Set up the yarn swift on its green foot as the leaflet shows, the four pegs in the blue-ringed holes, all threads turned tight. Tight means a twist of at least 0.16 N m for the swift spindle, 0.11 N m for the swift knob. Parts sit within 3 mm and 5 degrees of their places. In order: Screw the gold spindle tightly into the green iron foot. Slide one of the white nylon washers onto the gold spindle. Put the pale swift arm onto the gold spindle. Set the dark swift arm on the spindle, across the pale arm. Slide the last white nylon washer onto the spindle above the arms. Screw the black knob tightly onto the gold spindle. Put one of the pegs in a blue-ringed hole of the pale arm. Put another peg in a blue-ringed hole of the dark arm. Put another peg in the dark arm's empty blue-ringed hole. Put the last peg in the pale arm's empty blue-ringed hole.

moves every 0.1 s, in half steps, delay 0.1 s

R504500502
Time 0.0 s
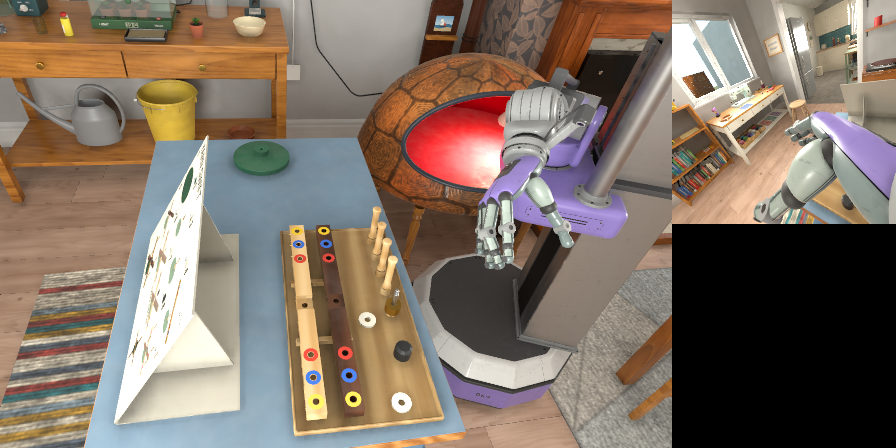C542 R572597358533555423409497458093t515490622i521603619m504605623r487605619l472601598e598582429

R504496500
R504486500e468490502
R504470500e468474502
R504456500e468460502
R504444500e468450502
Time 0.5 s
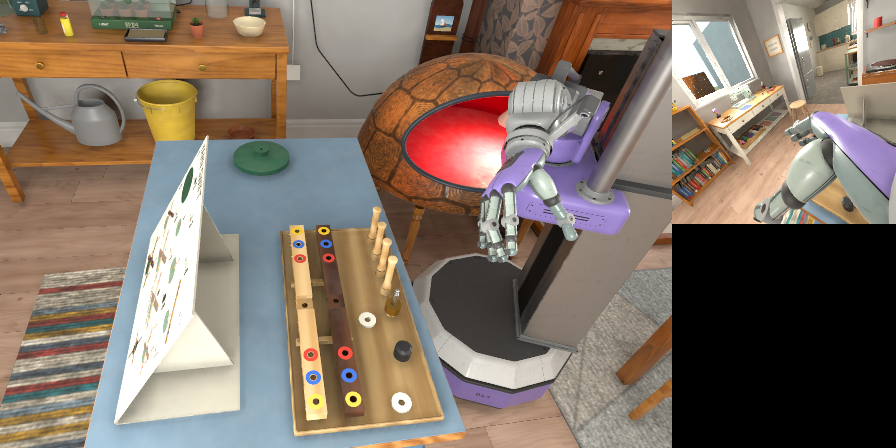C542 R572591359534555423409497458093t515490622i521603619m504605623r487605619l472601598e598576429

R504444500e466452500
R504448500e468454500
R504450500e466456502
R504452500e468456502
R504454500e468458502
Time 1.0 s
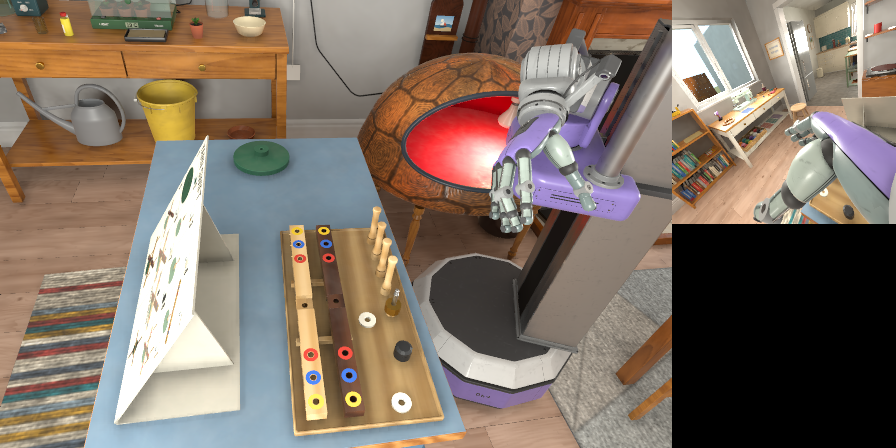C542 R572578358533555423409497458093t515490622i521603619m504605623r487605619l472601598e598563429

R504456500e466460502
R504458500e466462502
R504460500e466464502
R504470500e468472502
R504484500
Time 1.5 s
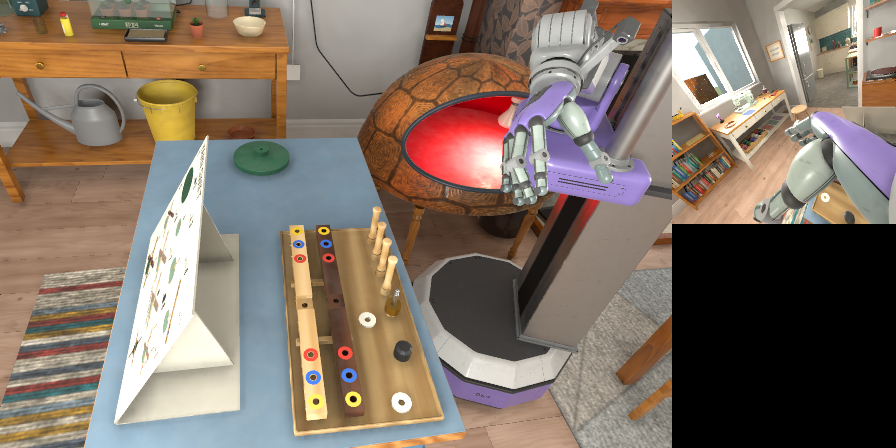C542 R572568358534555423409497458093t515490622i521603619m504605623r487605619l472601598e598552429

hold
hold
R486502502501504494500
R463506504502506486500
R437510507502510478500
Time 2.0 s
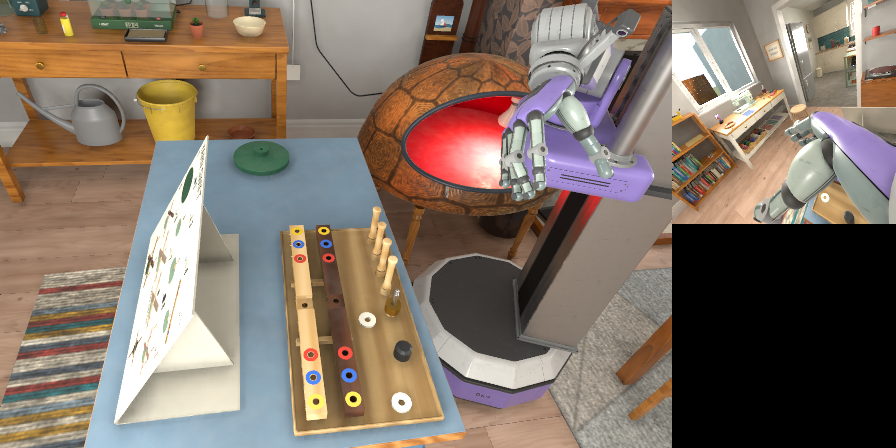C542 R568568359534554423408501460093t515490622i521603619m504605623r487605619l472601598e595552428

R420514509503512472500
R408516514504514468500
R401516519502516466500
R397514525502518464500
R396514529502516464500
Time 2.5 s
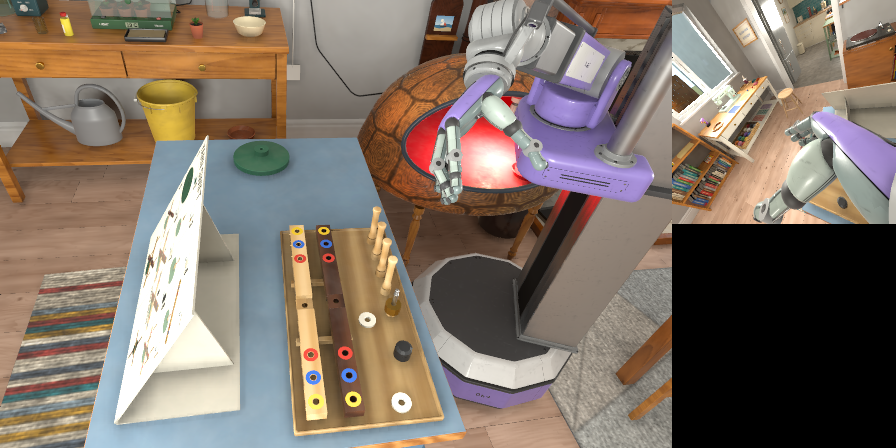C542 R545571363539544419408528471093t515490622i521603619m504605623r487605619l472602598e574551429

R396514533502516466500
R397514537500516466500
R399514539500518466500
R399514543500516466500
R402512547500516468500
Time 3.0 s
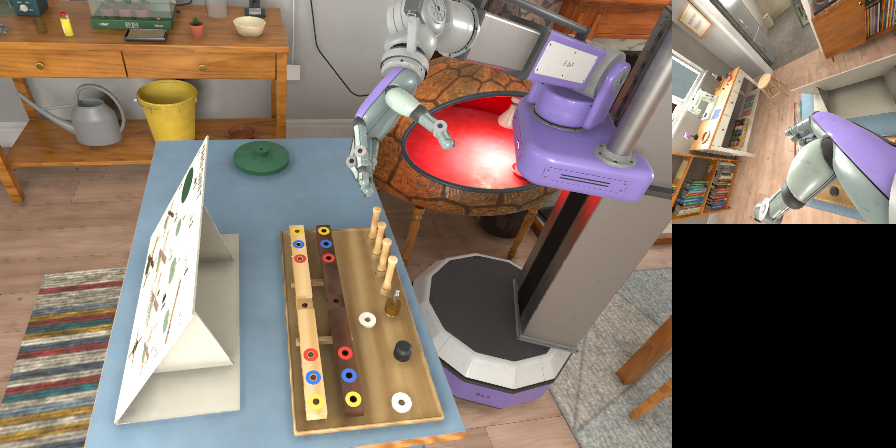C542 R519574372539532414418555483093t515490622i521603619m504605623r487605619l472602598e548552435

R404510552498516468500
R405510556498516468500
R407510558497514470500
R409510560497514472500
R410508564497514472500
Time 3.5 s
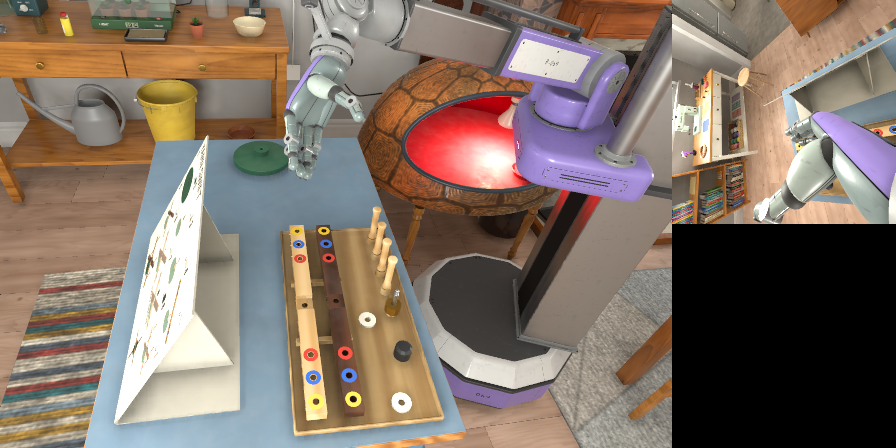C542 R494577386535519408435575491093t515490622i521603619m504605623r487605619l472602598e525553446

R414508567495514471500
R416508569495514471500
R418508571495514471500
R424506572495512473500
R436504565494510477500
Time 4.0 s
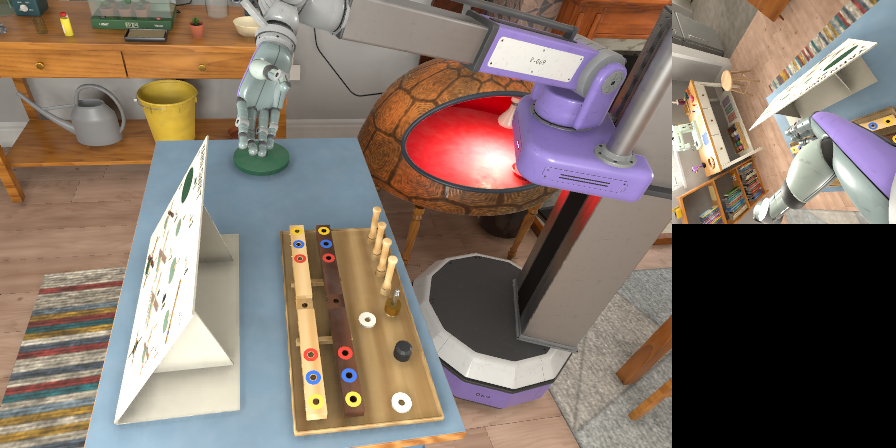C542 R473578403527507404455589493093t515490622i521603619m504605623r487605619l472602598e504555461

R447504557496508481500
R463502542497506488500
R474502531499504492500
R488502517498502496500
hold
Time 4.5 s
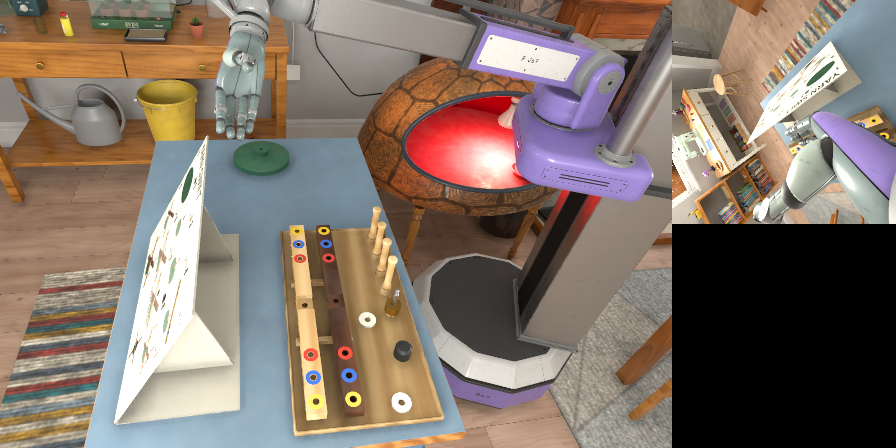C542 R463579413523501403464593493093t515490622i521603619m504605623r487605619l472602598e494556470

hold
R504498500
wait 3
R506498501
hold
hold
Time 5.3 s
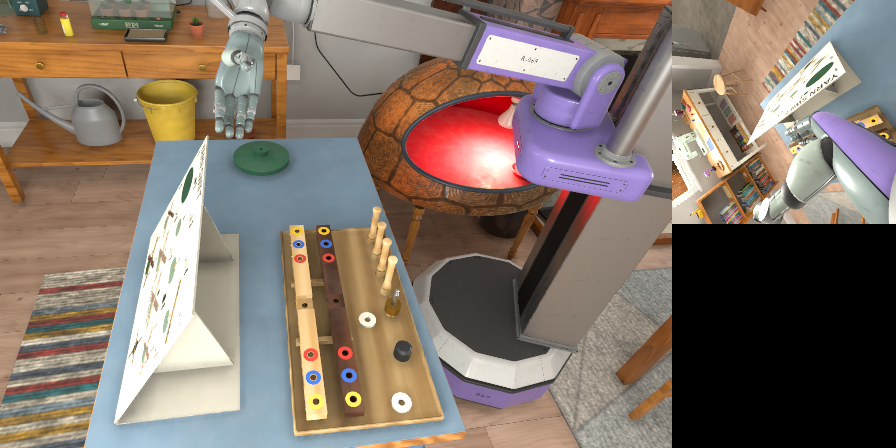C542 R463579413523501403464593493093t515490622i521603619m504605623r487605619l472602598e495556470

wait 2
Rr500499500
Ri501500500m501500500r500482503l500494503
Ri502500500m502500500r501452496l501474507
Rr502437475l507445495
Ri502500500r503447462l509441475
Rr503471463l508458467
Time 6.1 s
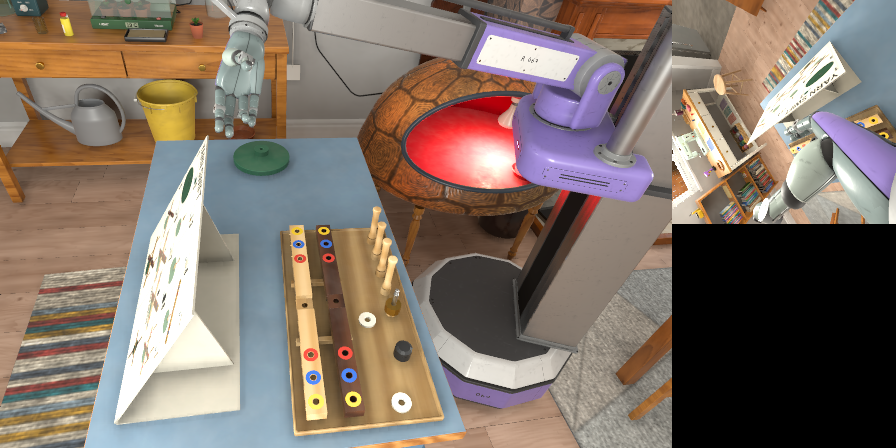C542 R463579413523501403464593493093t515490622i523603619m506605623r489549609l476562603e495556470

Rr501491482l504484477
Rr501498495l503496489
R504500500t500502500i500499500m500498500r500499495l502499495
R513510493503496506500t500505500i500496501m500495500
R524524483505492513500t500509500i500493502m500492500
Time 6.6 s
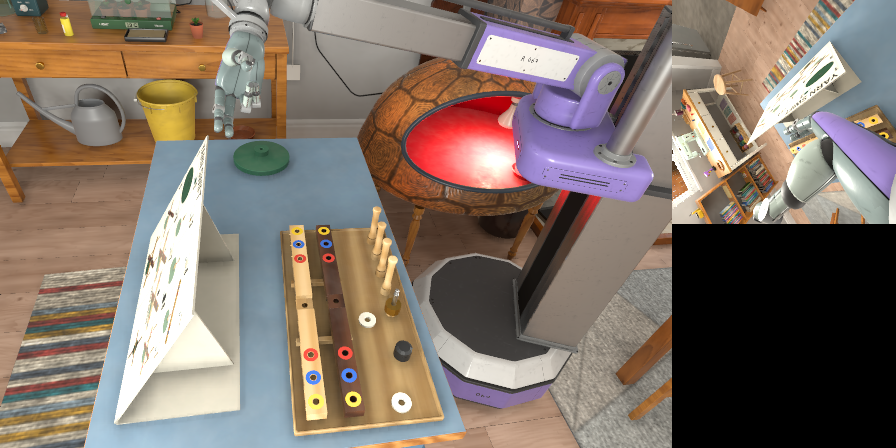C542 R464579413523501403464593493093t515491622i524603619m506604623r491532581l482533572e495556470

R536540470508488521500t500510500i500491503m500490500
R544550463511484527500t500511500i500492502m500489500
R553554460512480534500t500511500i500491502m500489500
R555556462512478534500t500511500i500491501m500488500
R556558464512478534500t500509500i500490501m501488500
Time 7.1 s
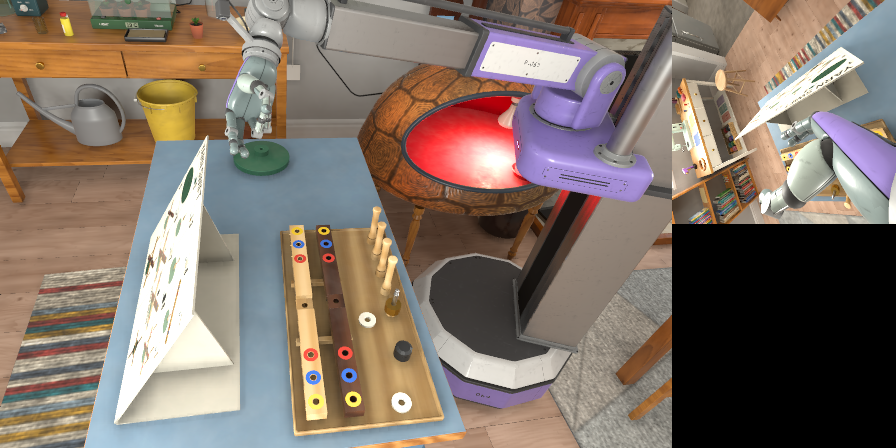C542 R473591405534516407446584494068t515506622i524590623m506589623r491532579l482533570e504564460

R556556466512478534500t500507500i500490500m501490500
R556552468512478534500t500505500i500495500m500495500
R556552470513476532500t500505500i500497500m500497500
R555550472513476532500t500501500
R555548474513476532500t500506499i499493500m500493499r500499498l500499499
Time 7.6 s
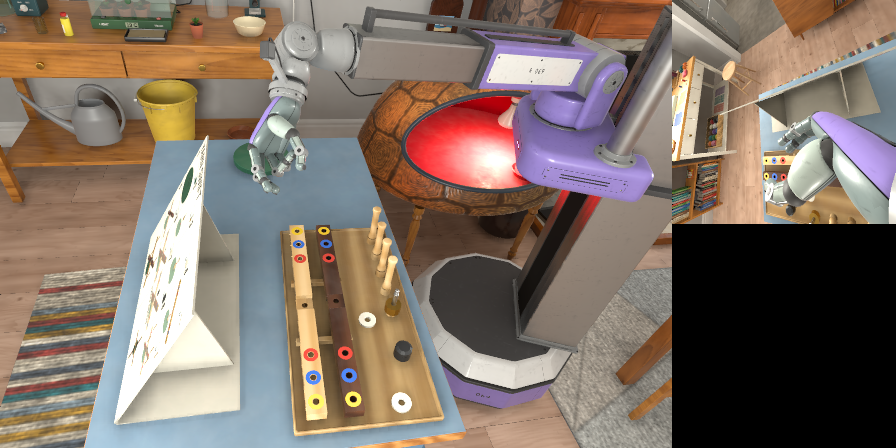C542 R487605396544536418426566489047t515517622i524580623m506577623r491532579l482533570e517573451

R555546478513476532500t500497500i500499500m500499500r500500499l500500501
R555546480515476530500t499500500i500498500m500501500l500500501
R555542480515474530500t499500500
R554538482513474530500t500502500
R554536486513474530500
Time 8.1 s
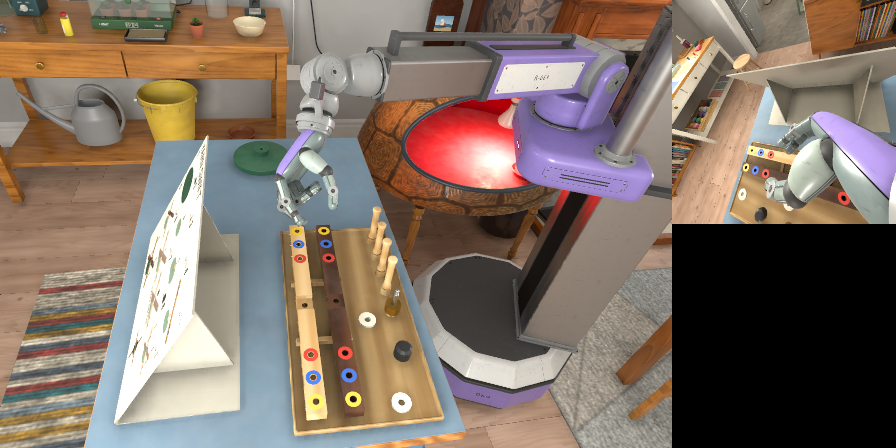C542 R500617391548558434414547479044t515518622i524577623m506576623r491532579l482532570e529579443

R554536488513474530500
R552534488513472530500
R551530490513472530500
R549526491513472530500
R549524493513472530500
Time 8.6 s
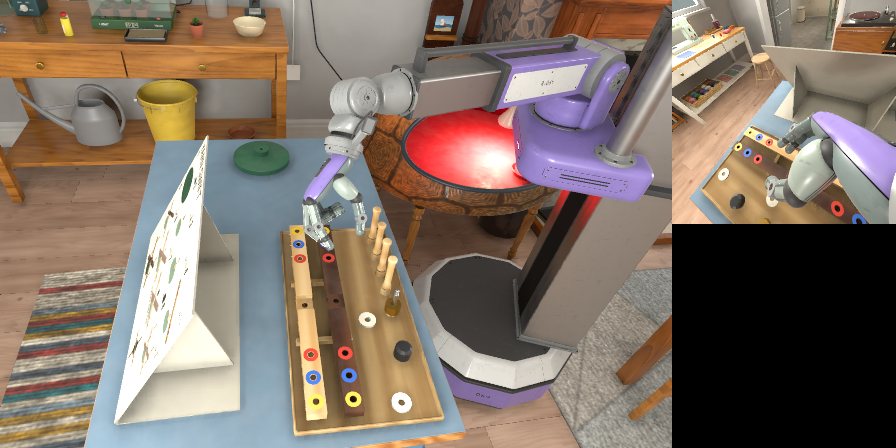C542 R512626388544576452412528462043t515519622i524576623m506577623r491532579l482532570e541583438

R549524493513472528500
R549522495513472528500
R547522497513472528500
R546522499513472528500
R546522499513472528500
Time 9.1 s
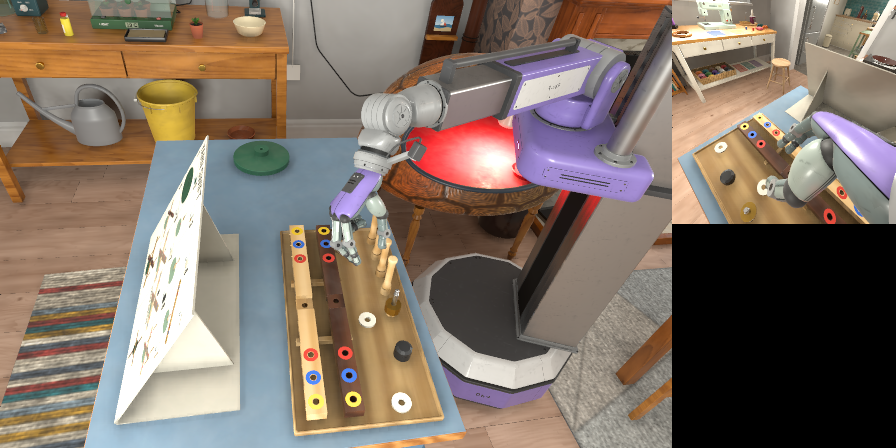C542 R523633388533590472418512444043t515519622i524576623m506577623r491532579l482532570e554586434

R544524499513472526500
R542528501513472526500
R542534501513470526500
R542542503513470526500
R540548502513472526500
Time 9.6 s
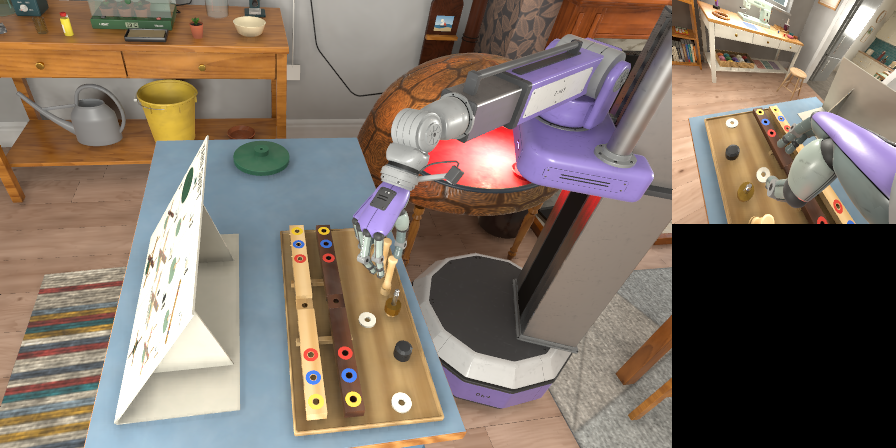C542 R533640388516598489433503426043t515519622i524576623m506577623r491532579l482532570e565591432

R534550504512476521500
R528546503510480517500
R520540502507486513500
R516532502505490511500
R510518501
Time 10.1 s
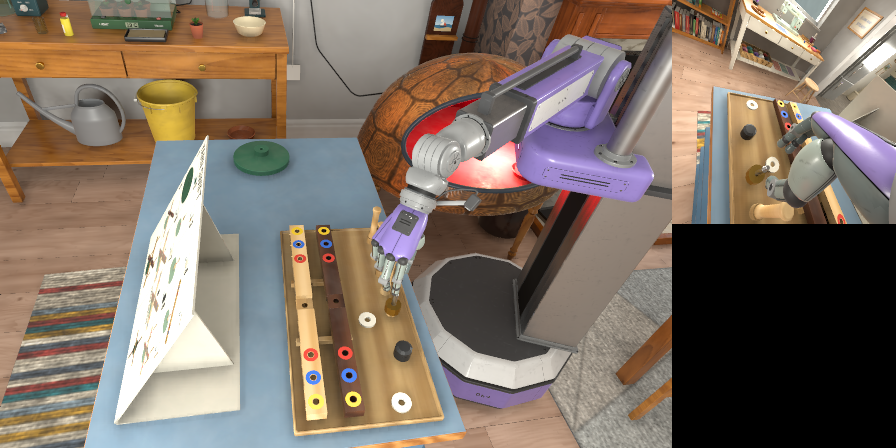C542 R538652389501600499447500415043t515519622i524576623m506577623r491532579l482532570e572599431

hold
hold
R502518500
R502536500
R500550500
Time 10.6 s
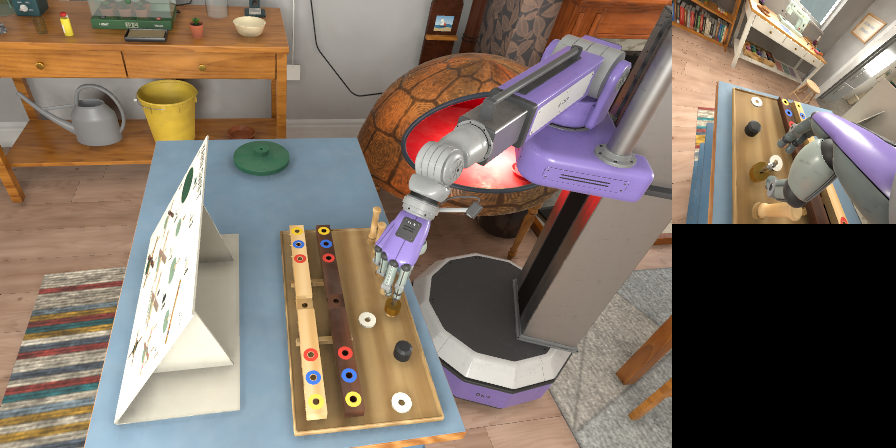C542 R539655389500600500448500414043t515519622i524576623m506577623r491532579l482532570e573603431

R500554500
R502554502
R504548502t500502500i500497500m500498500
R504538500t500505500i500494500m500495500
R502526500i500493500
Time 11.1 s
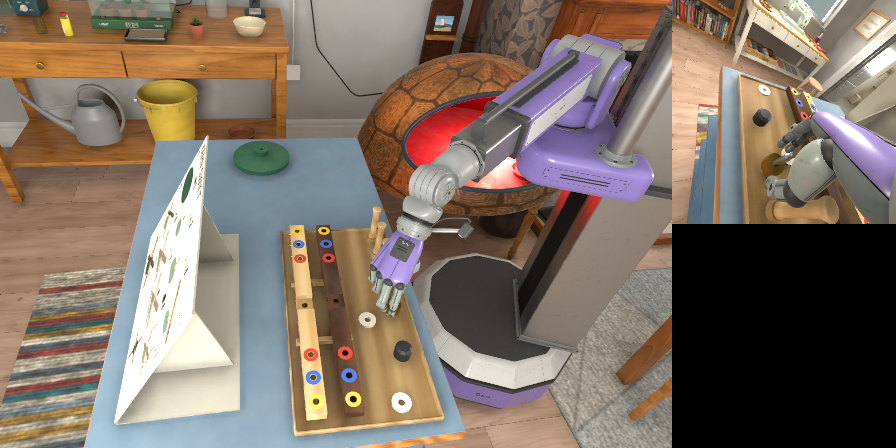C542 R539668389500600500448500414041t515520622i524575623m506576623r491532579l482532570e572613431

Rt500504500i500493500m500495500
Rt500504500i500493500m500495500
R504500500t500504500i500493500m500495500
Rt500504500i500499500m500495500
Rt500499500m500495500
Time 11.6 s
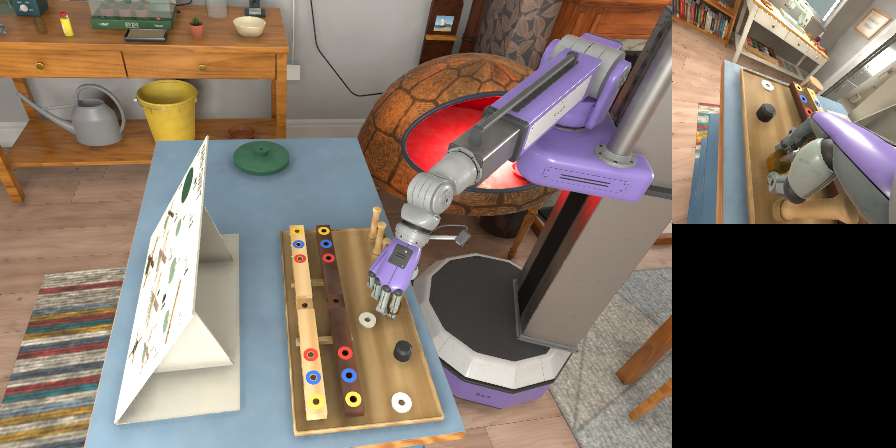C542 R539670389500600500448500414028t515524622i524567623m506568623r491532579l482532570e572614431

Rt500502500i499497500m500499500
Rt501510497i499491498m500496498r500499498l501500499
Rt502518495i499488498m499494497r500499496l501499496
Rl502499496
R502500500t502517495i498489498m500493498r500499496l502499496
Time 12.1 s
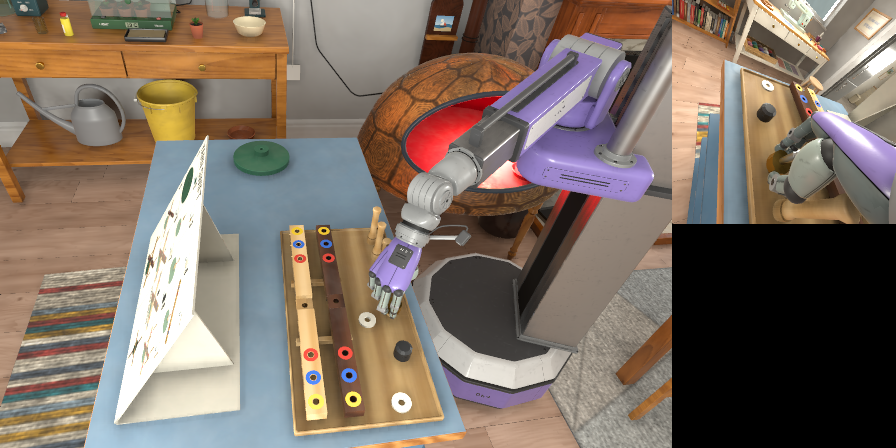C542 R539670389500600500448500414025t515525622i525566623m506566622r491531576l482532568e572614431

Rt502517495r500499496l502500496
Rt502518495r500499496l501499496
R502498500t502519494r500499496l501499496
R502488500i498489498m499493497r500499496l500499496
R502474500498500500500t503520494r500499496
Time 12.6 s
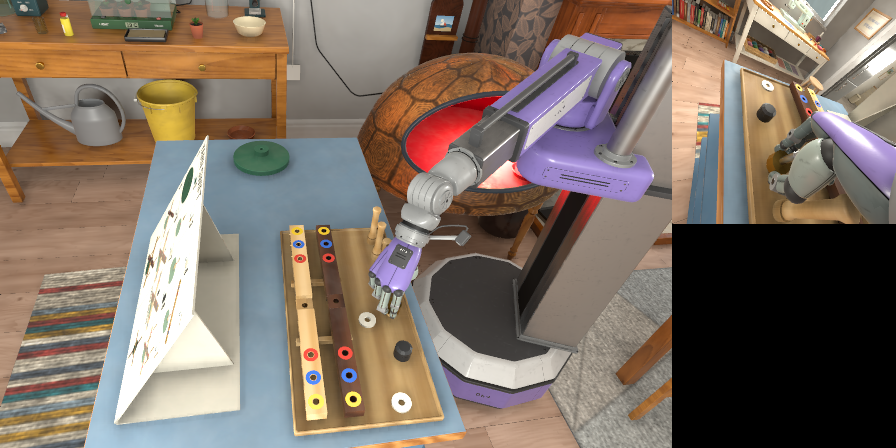C542 R539670389500600500448500414025t514525622i524565623m507565623r491529572l484530561e572614431

R504452502r500499496l500500498
R504432502t503521493i498489497r500499496l500501498
R504410500t503523492i498487497m500492497r500500496
R500400502m500491497r500500496
R490404521500498500500
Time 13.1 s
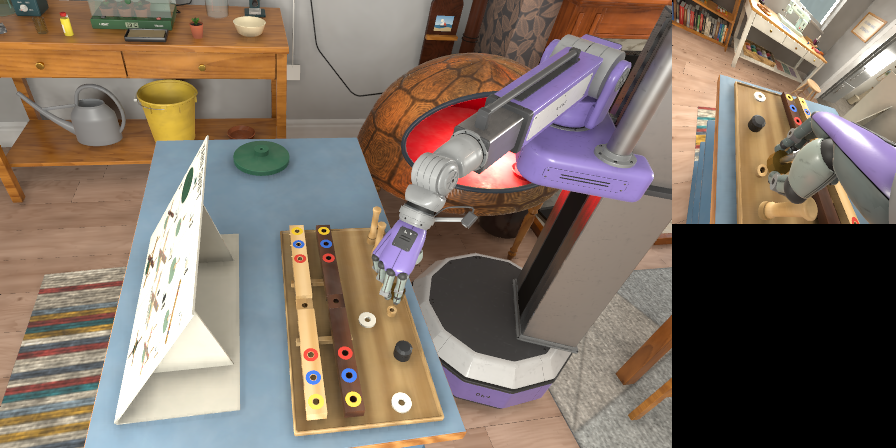C542 R539654389500600499448499414025t514526622i524565623m506565622r492528566l483531557e573599432

R475422544500496500500r500500497l501500500
R458450570500494500500
R446476587500492500500
R439490598500492500500
R439496600500492500500
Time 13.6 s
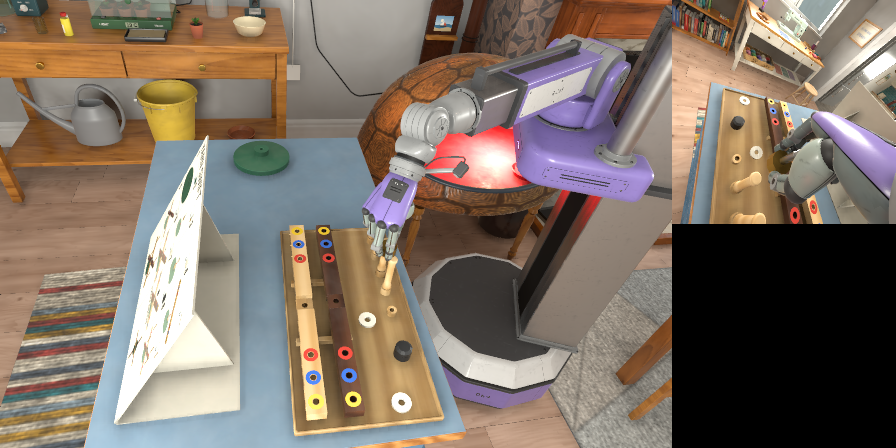C542 R529640404500600499452499412024t514526622i524565623m506565623r492528565l483531556e563589447

R439500600502492500500
R441502598502492500500
R441504598502492500500
R439504598500492500500
R439504600500492500500
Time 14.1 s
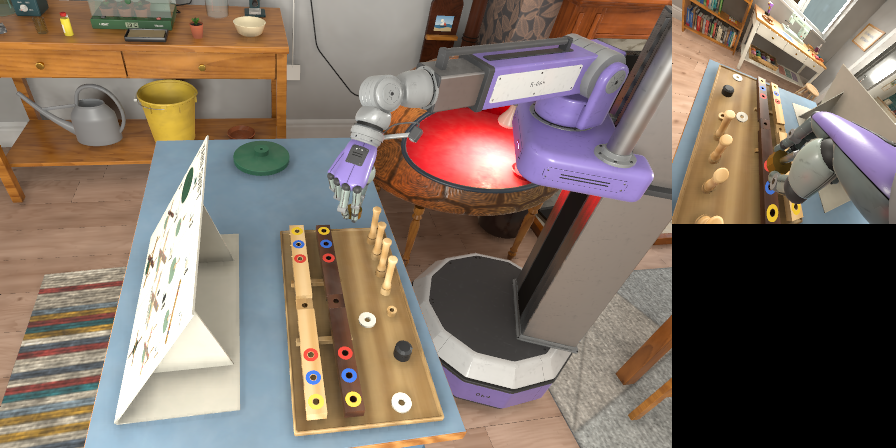C542 R514640429500600499459499409024t514526622i524565623m506565623r492528565l483531556e548589468

R439506598502492500500
R439508598502492500500
R439508600502492500500
R441508598500492500500
R441508598502492502500
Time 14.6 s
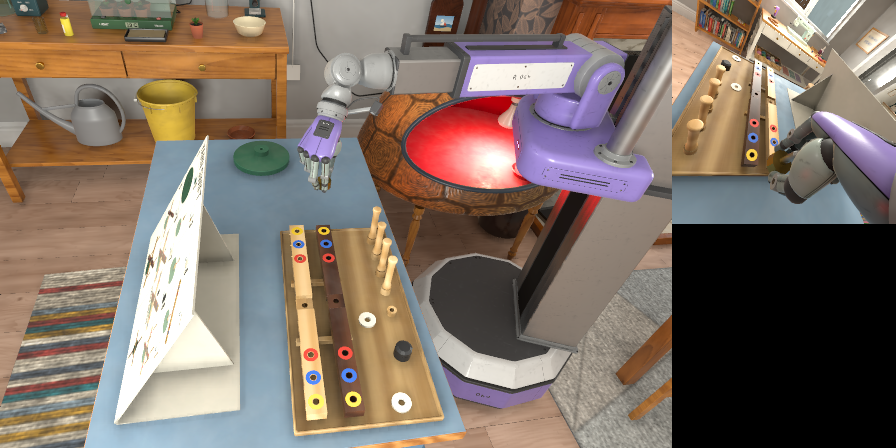C542 R499642454500600499466499406024t514526622i524565623m506565623r492528565l483531556e532591488

R439510598502492500500
R439510598502492500500
R439512598500492500500
R439514598500492500500
R439514598502492500500
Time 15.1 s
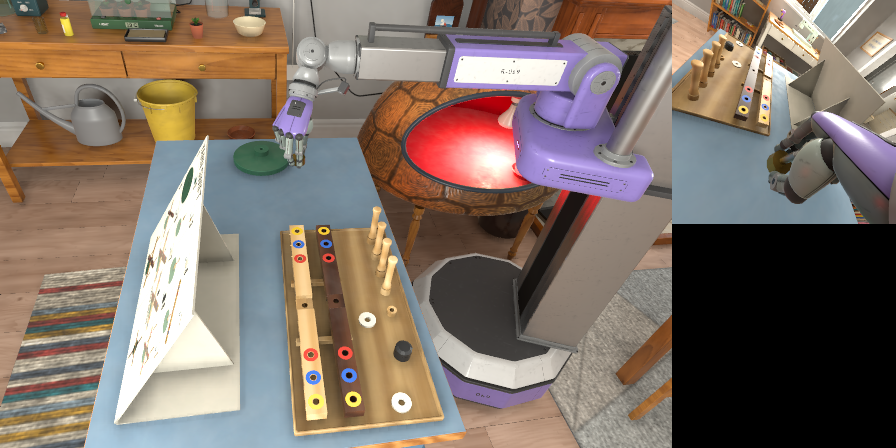C542 R483645478500600499472499404024t514526622i524565623m506565623r492528565l483531556e515593509

R439516598502492500500
R441518598502492502500
R441520598500494502500
R441522594500494500500
R444524588502492500500
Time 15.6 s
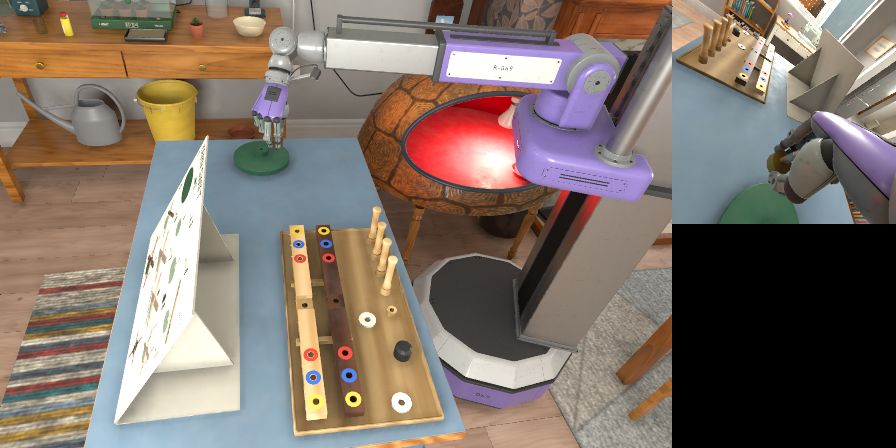C542 R468650502500600499479499402024t514526622i524565623m506565623r492528565l483531556e498597530

R453526575502492500500
R465528561
R480530536
R492528517500498502500
R500518504
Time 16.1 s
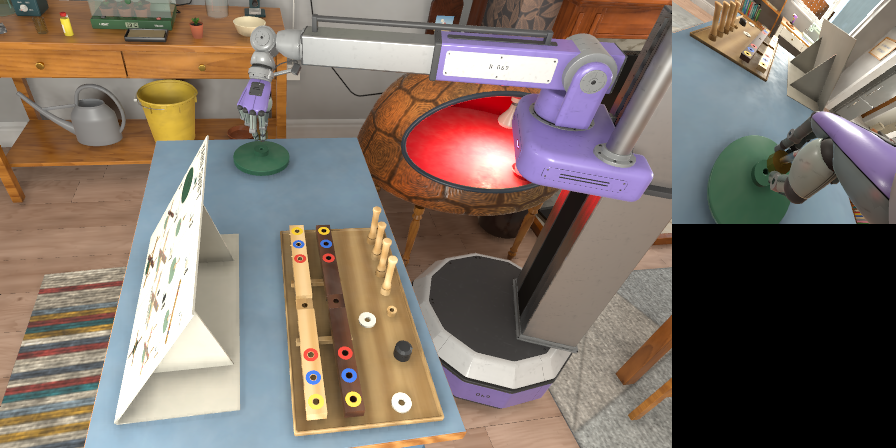C542 R459657517501600500483500401024t514526622i524565623m506565623r492528565l483531556e489603541

hold
hold
hold
R504500500
R504506498
R504510498
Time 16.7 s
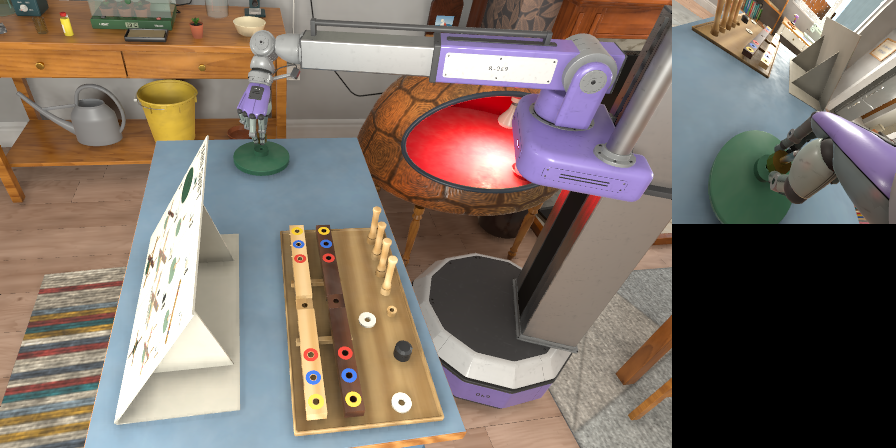C542 R459659517500600500484500401024t514526622i524565623m506565623r492528565l483531556e489604541

R504512498
R504510500
R502510500
R502510502
R502512500
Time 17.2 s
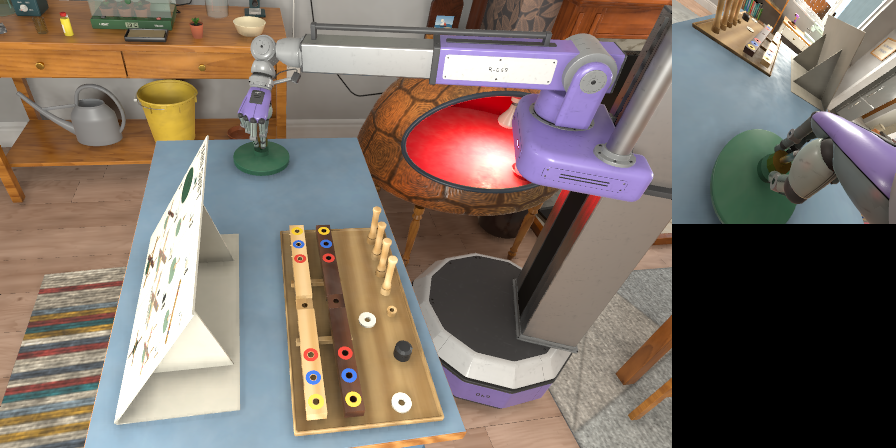C542 R459662517500600500484500401024t514526622i524565623m506565623r492528565l483531556e489607541

R502512502
Rt505522492i498486496
hold
hold
R504500500500520500500
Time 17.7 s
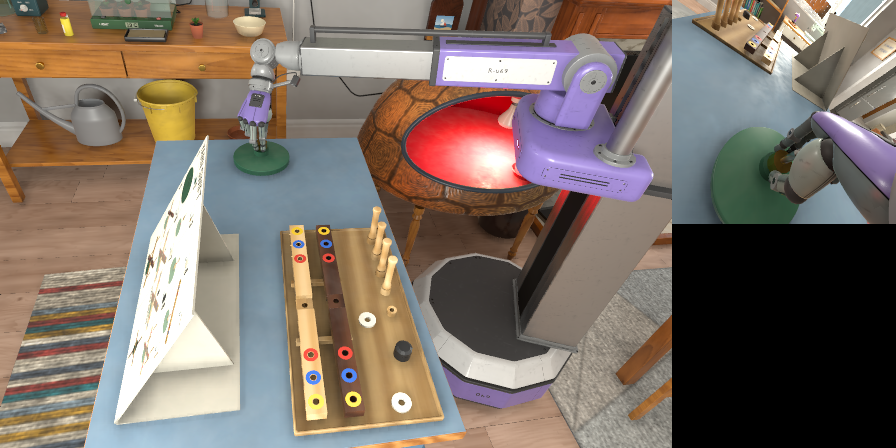C542 R459664517500600500484500401024t514527622i525565623m506566623r492528565l483531556e489608541

R504500502500542500500t504520494i497486497m500490496
R504500502500572500500
R502502502500594500500t504519494
R504502502500608500500
R504502502500610500500
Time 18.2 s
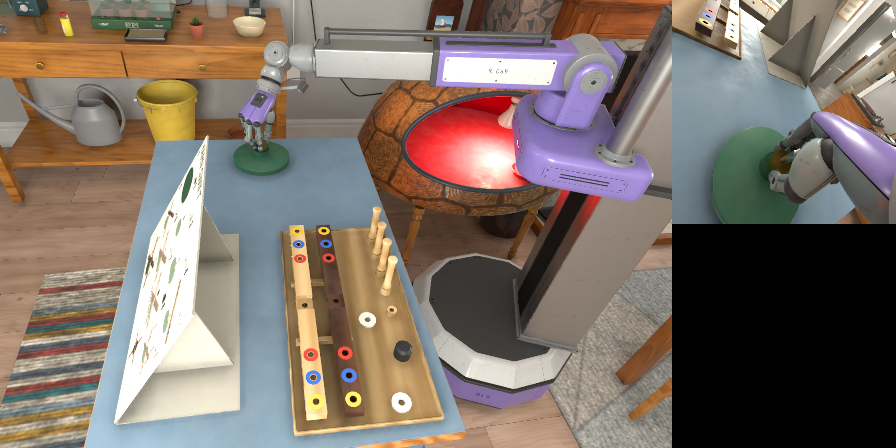C542 R459664517501600500436500423024t514526622i525565623m506566623r492528565l483531556e504608535

R504502502502612502500
R504502502502610502500t505519494i497487497
R504502502502610502500m500491496
R504502502502610502500
R504502500502610502500
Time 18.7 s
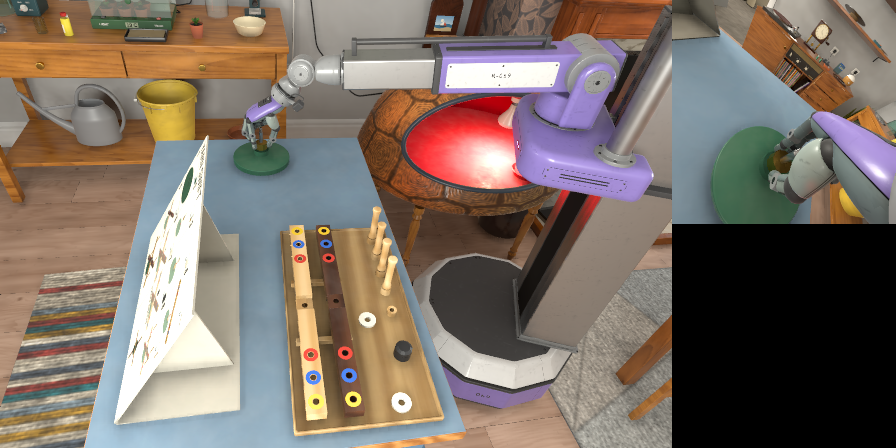C542 R458664517501600499400501506024t515526622i524565623m506566623r492528565l483531556e516608516

R504502500502610500500
R504502500502610500500
R504502500502612500500
R504502500502610500500t502518494
R502502500502610498500
